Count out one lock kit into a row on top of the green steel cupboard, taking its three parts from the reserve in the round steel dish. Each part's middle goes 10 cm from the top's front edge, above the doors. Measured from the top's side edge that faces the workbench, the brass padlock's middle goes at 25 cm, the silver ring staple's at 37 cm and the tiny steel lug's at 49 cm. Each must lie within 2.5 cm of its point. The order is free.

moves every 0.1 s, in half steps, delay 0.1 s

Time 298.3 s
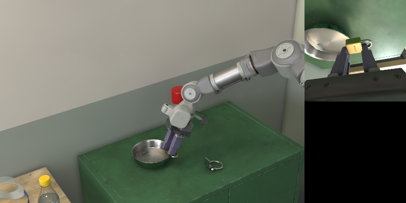C529 R506744589462591482545501411030e601652582

R531542444
R521546460
R516542472
R510528481
hold
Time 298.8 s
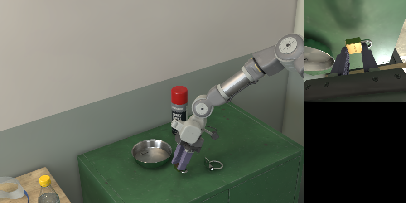C529 R512752578462591481545500411030e602649582

hold
hold
hold
R500508500
R500520500
R500528500
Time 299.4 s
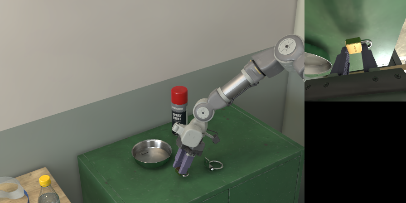C529 R513754577462591481545500411030e602649582

R500530500
R500524500
R500520500500500500510
R502512499500500500508
hold
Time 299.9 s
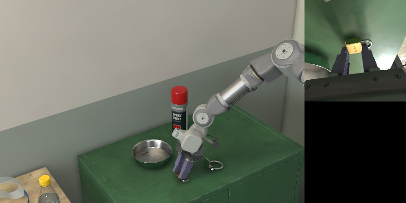C529 R513760577462591481545500411030e600654582

hold
R501500502
hold
hold
hold
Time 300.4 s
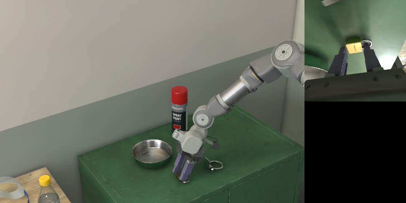C529 R513761577462591481545500411038e600654582

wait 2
R500480500
R498460501500502503484
R490434510499506506500
R482422525498512510500
R462426554495518517500
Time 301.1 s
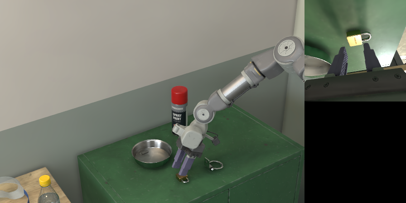C529 R512754578460590481543501410038e602650582

R445442581492522522500
R433464601491526528500
R428482608491528528500e508584519
R431492605491528528500e496590514
R436498599495526525500e489586506
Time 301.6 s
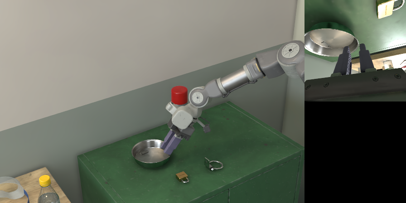C529 R500744595444581484528501404022e606655584

R445502588496520521500e483578498
R452504575497516518500e474570493
R462508561497512513500e470560488
R469510548499508508500
R481508531499506506500
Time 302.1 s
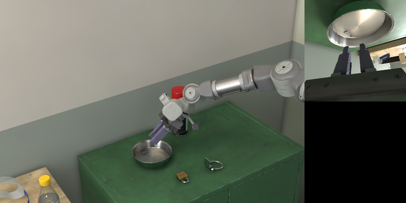C529 R490745612433573489516500401022e602671584

hold
hold
hold
hold
R487510497502498499500
R476520496503494500500
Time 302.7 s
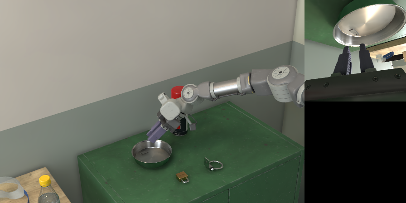C529 R488745615431572490514500401022e599676583

R464534493503490500500
R461542493503488500500
R471546493
R483548495
R495540497503498500500
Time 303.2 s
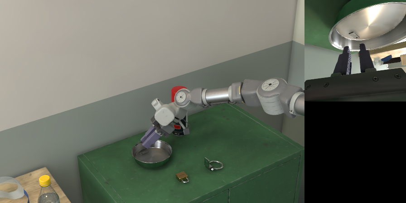C529 R482752614432572487520501402022e589685576

R497530500
R500518500
R500508500500500500500
hold
R500502500500500500478
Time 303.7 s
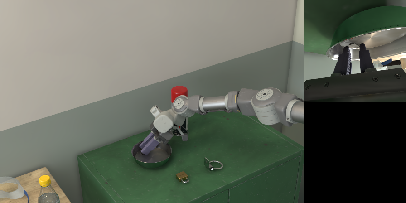C529 R481758613432572487521502402022e585690572

hold
hold
hold
hold
hold
R502482499
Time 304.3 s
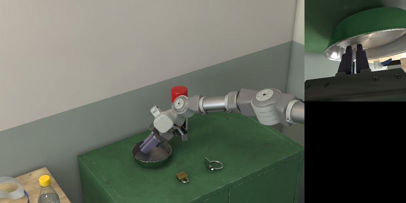C529 R481758613432572487521502402011e585690572

R507462499
R533444496
R565440494
R602456489
R628474486
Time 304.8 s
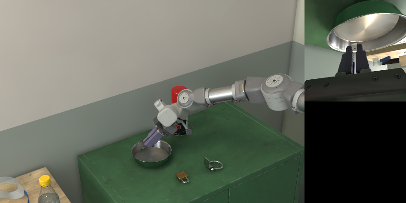C529 R489749613431572488520503402011e599678583

R641490483e649444554
R647496484
R647498484
R645500482
R644498484
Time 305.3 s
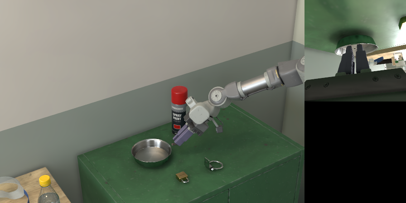C529 R515748610431572488520503402011e624668591

R644500484
R642500485
R642500485
R634504487
R624510487
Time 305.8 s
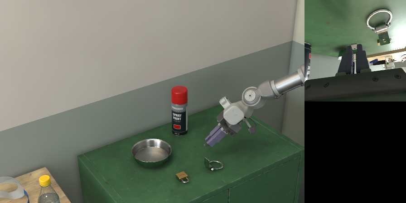C529 R545748607431572488520503402011e651662591

R605518490
R588526491
R568532491
R549532494
R530524496
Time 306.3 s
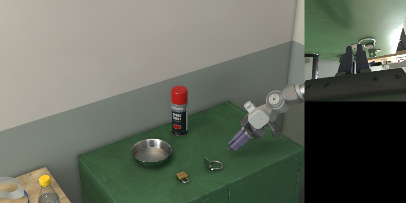C529 R565752606432572487521502402011e670664586

hold
hold
hold
hold
R500510500
R500520500
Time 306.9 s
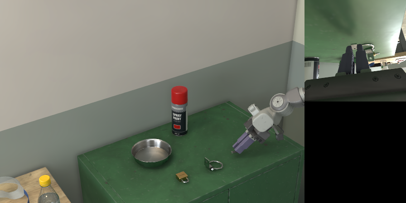C529 R567755605432572487521502402011e672666585

R500528500
R500530500
R500526500
R500520500500500500513
R500512500
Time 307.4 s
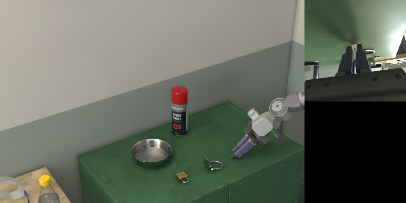C529 R567760605432572487521502402011e672670586

hold
hold
hold
hold
hold
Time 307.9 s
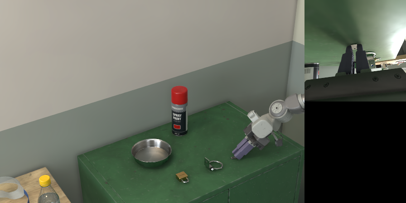C529 R567761605432572487521502402011e672671586

hold
hold
hold
R500484497
R500468497
R502444499
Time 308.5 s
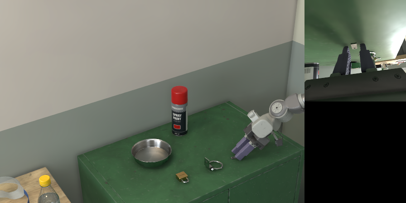C529 R567760605432572487521502402024e672671586

R503430500
R508420504e523446487
R515418503e527448483
R519422505e529456482
R524432504
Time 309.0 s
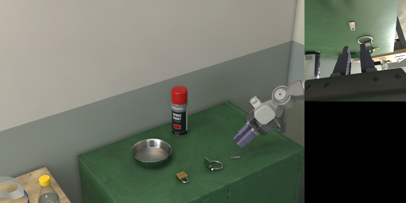C529 R569746606432572487521502402024e675661584

R522442505
R522454505
R515470503
hold
hold
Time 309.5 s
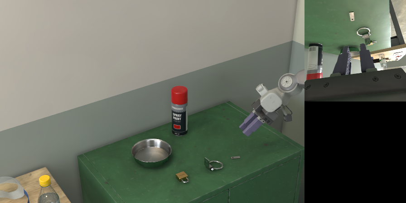C529 R573735607432572487521502402024e680654580

hold
hold
hold
hold
hold
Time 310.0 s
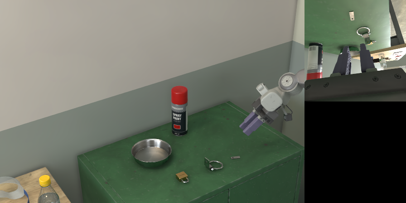C529 R573735607432572487521502402024e680654580

hold
hold
hold
hold
hold
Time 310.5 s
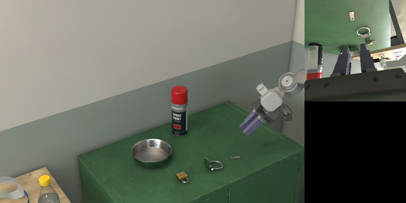C529 R573735607432572487521502402024e680654580

done
